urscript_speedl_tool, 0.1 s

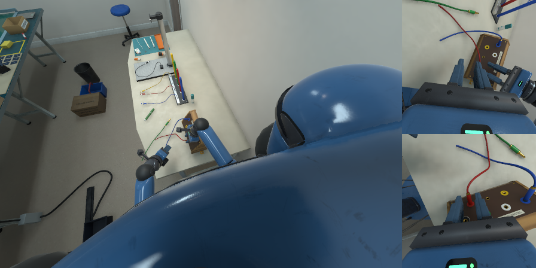R -83 768 347, -37 92 10, -19 -19 96, 30. L -197 733 263, 17 68 71, 63 -63 45, 26. Camera 1685, 0 90 44, 100 0 0

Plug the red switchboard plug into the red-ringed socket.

speedl(in_tool([0.035, 0.033, -0.170, -0.50, -0.13, 0.05]), a=5) # right
rq_move(174) # right
speedl(in_tool([0.000, 0.000, 0.000, 0.00, 0.00, 0.00]), a=5) # left
rq_move(185) # left
